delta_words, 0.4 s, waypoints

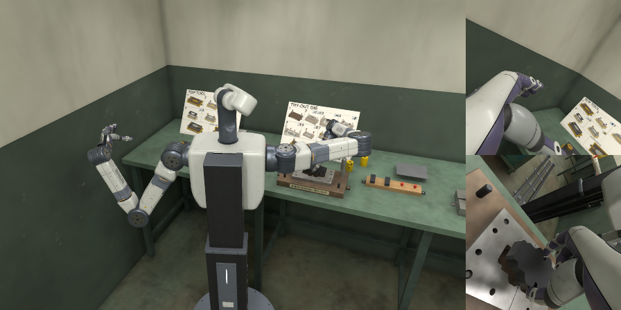R 402 979 1568, -34 93 15, -41 -1 -91, 37, tips 15 12 125, 15 82 125, 6 45 63, -10 43 55, -22 42 50. L -533 720 1492, 56 23 79, 74 28 -61, 96, tips 15 12 123, 21 -106 124, 4 -106 125, -13 -107 122, -28 -104 102. Base. Camera 1075, -1 50 87, 100 3 0

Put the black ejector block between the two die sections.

R left 4 down 13 ccw 2 close 14t500532493i503467492m500500501r500500500l500500500 L left 1 near 1 tipaway 0 B500500500
